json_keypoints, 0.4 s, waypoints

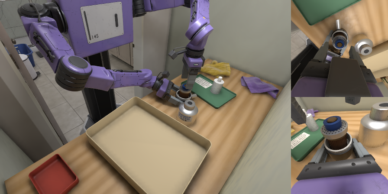R 517 144 22, 81 47 -36, 50 -87 0, 77. L 519 145 124, 0 0 -100, 77 -64 0, 69. Camera 798 -373 511, -54 52 -66, 68 73 2
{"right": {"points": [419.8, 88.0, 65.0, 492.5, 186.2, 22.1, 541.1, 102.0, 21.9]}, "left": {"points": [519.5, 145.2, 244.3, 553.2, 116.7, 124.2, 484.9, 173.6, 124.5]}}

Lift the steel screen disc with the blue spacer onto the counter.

{"right": {"points": [419.1, 87.9, 65.8, 494.3, 182.1, 23.3, 538.1, 106.1, 23.2]}, "left": {"points": [520.0, 147.7, 209.9, 554.5, 118.9, 90.1, 486.2, 175.8, 89.8]}}
